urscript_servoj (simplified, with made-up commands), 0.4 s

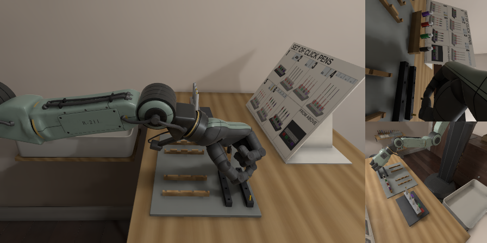R joints 14 23 77 11 -42 -67, 796 -168 873, 46 -54 -70, 81 58 8, 0, tips 23 46 128, 25 63 131, 8 52 84, -14 49 75. Torso joints 662. Camera 544 -578 1225, 20 88 -43, 98 -21 3
servoj([0.2404, 0.3949, 1.3507, 0.1854, -0.7258, -1.1759])
rq_move(255)
set_thumb([0.023, 0.046, 0.128])
set_index([0.025, 0.063, 0.131])
set_middle([0.008, 0.052, 0.084])
set_ring([-0.014, 0.049, 0.075])
set_torso([0.662])

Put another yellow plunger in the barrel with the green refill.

servoj([0.2402, 0.4005, 1.4042, 0.1730, -0.7851, -1.1583])
set_thumb([0.023, 0.048, 0.127])
set_index([0.026, 0.061, 0.130])
set_ring([-0.014, 0.049, 0.074])
